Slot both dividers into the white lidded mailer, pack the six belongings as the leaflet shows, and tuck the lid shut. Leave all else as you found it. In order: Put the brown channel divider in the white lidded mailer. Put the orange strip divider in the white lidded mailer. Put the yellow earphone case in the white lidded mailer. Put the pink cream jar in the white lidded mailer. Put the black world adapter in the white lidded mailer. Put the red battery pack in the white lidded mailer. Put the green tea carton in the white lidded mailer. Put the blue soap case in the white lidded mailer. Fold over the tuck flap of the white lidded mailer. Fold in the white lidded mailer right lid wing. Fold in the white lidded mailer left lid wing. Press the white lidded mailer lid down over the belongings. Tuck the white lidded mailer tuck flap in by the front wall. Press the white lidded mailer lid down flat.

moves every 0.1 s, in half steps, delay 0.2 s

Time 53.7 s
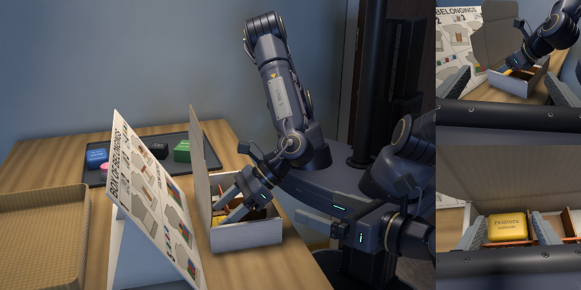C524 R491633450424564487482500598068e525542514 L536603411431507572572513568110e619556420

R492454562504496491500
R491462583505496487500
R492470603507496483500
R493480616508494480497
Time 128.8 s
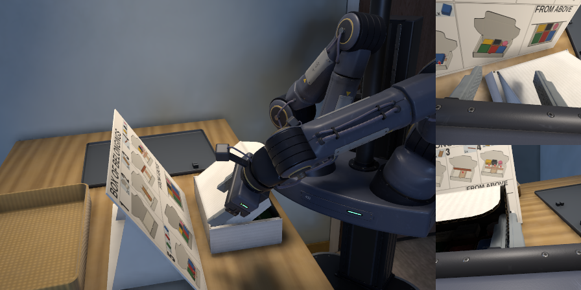C524 R504620496401502485485506599002e580543504 L490617436447569549528459587076e595556427

L494522548518540490500
L500522547513532494500
L501520540507520500500
L502516532502510504500
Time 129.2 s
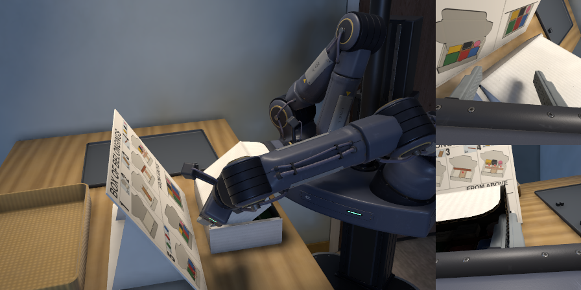C524 R504620496401502485485506599002e580543504 L487621445473561575548441565076e576575427

L502510524499502506500
L502508515
L502504508499500502500
hold
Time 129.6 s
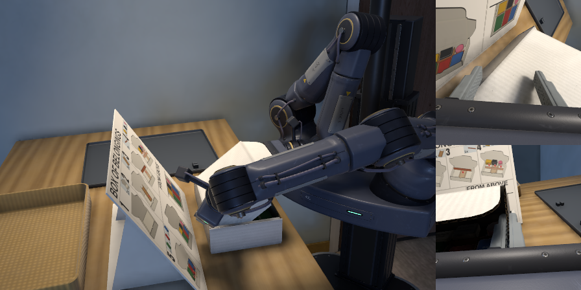C524 R504620496401502485485506599002e580543504 L487625452480558579555440558076e573578428

hold
hold
R499500502500500500518
L501500503499500502500
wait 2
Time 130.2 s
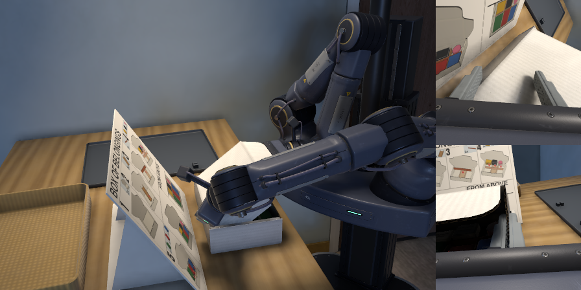C524 R504620496401502485485505599002e580543503 L487625453479558579555440558077e573578428

L502500501
hold
R507498504
R513498506
